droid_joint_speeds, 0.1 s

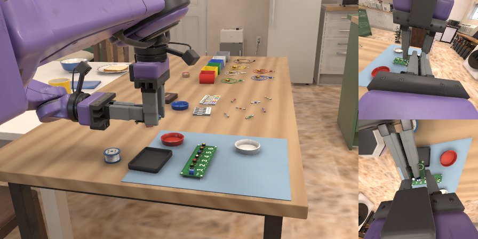R joints 96 4 64 38 85 96 82, 660 -97 115, -1 0 -100, 99 16 -1, 39. L joints 85 10 50 49 68 -63 66, 645 -68 126, 17 -98 -4, -99 -17 0, 9. Torso joints 741. Camera 30 -427 376, 86 37 -36, 39 -92 -3

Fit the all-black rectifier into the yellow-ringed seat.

[0.00, 0.00, 0.00, 0.00, 0.00, 0.00, 0.00, 0.72, 0.00, 0.00, 0.00, 0.00, 0.00, 0.00, 0.00, 0.81, 0.000]
